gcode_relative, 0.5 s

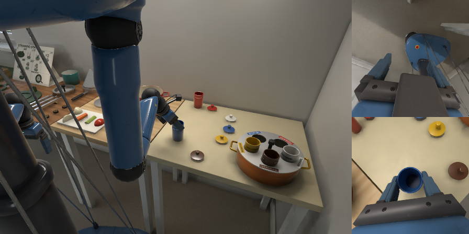R 415 -342 86, 32 -48 -82, -84 -54 0, 57. L 231 248 62, 0 0 -100, 0 -100 0, 94. Base. Camera -376 -369 627, 85 4 -53, 5 -100 1

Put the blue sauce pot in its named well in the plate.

T1 G91 G1 X-9.0 Y-40.0 Z48.2 A0.1 B0.1 C-2.6 S47.4
